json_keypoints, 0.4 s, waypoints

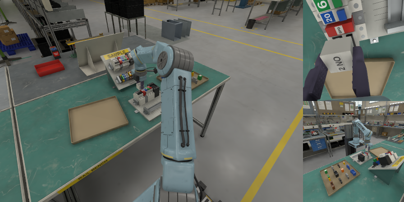R 600 -280 138, 0 0 -100, -100 4 0, 35. Base. Camera 5 131 653, 58 -48 -66, -63 -77 0
{"arm": {"points": [599.8, -279.8, 258.2, 627.2, -281.6, 138.2, 572.6, -279.2, 138.2]}, "base": [0.0, 0.0, 0.000]}

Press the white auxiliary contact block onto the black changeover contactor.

{"arm": {"points": [599.2, -369.3, 258.6, 621.8, -370.0, 138.6, 576.9, -369.5, 138.6]}, "base": [0.0, 0.2, 0.000]}
